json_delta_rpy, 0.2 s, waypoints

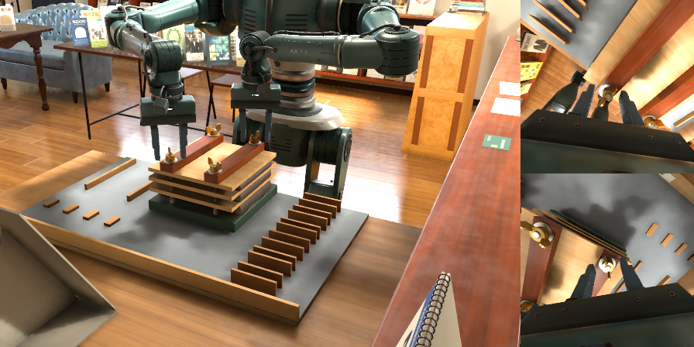R 527 -52 159, 0 0 -100, 66 -75 0, 44. L 347 63 160, 0 0 -100, 42 -91 0, 44. Base. Camera 1404 589 603, -82 -40 -42, -44 90 2

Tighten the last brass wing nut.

{"right": {"position": {"x": -0.3, "y": -0.3, "z": 0.3}, "rotation": {"roll": 0.1, "pitch": -0.1, "yaw": -0.1}}, "left": {"position": {"x": 0.3, "y": 0.3, "z": -0.8}, "rotation": {"roll": 0.0, "pitch": 0.0, "yaw": -0.1}}, "base": {"forward": 0.0, "left": 0.1, "turn_left": 0.0}}
